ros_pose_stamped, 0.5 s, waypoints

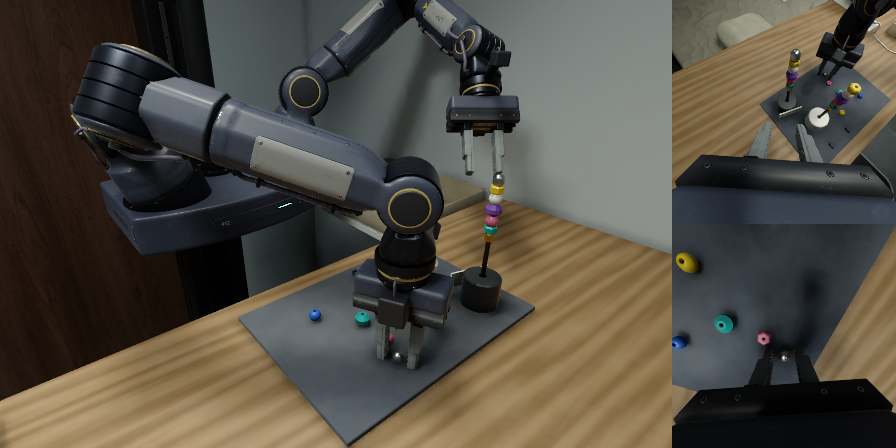R 610 -49 802, 0 0 -100, 90 43 0, 30. L 529 232 974, 46 -45 -77, -71 -71 0, 34. Base. Camera 875 -366 1189, -70 57 -44, 64 77 -2
right_pose: {position: {x: 0.6096, y: -0.0486, z: 0.8024}, orientation: {x: -0.535, y: -0.845, z: 0.001, w: 0.002}}
right_gripper: {position: 0.0299}
left_pose: {position: {x: 0.5293, y: 0.2324, z: 0.9743}, orientation: {x: 0.868, y: -0.359, z: 0.316, w: 0.131}}
left_gripper: {position: 0.0340}
base: {forward: 0.0000, left: 0.0000, turn_left: 0.000}

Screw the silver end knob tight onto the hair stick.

right_pose: {position: {x: 0.6105, y: -0.0487, z: 0.8023}, orientation: {x: -0.535, y: -0.845, z: -0.003, w: 0.003}}
right_gripper: {position: 0.0119}
left_pose: {position: {x: 0.5293, y: 0.2325, z: 0.9742}, orientation: {x: 0.868, y: -0.359, z: 0.316, w: 0.131}}
base: {forward: 0.0001, left: 0.0000, turn_left: 0.000}
